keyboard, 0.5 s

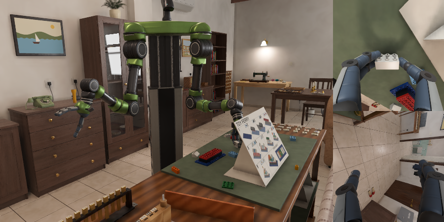R -496 295 1150, -48 52 -71, -31 -85 -43, 126, tips 0 -75 146, 12 74 147, -12 74 147. L 419 500 1385, 0 100 0, 9 0 -100, 39, tips 0 28 144, 12 -25 146, -12 -31 147. Base. Camera 1350, -1 20 98, 100 3 0

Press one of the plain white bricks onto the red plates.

L> d6 r19 w1 i7 e28 l15 x15
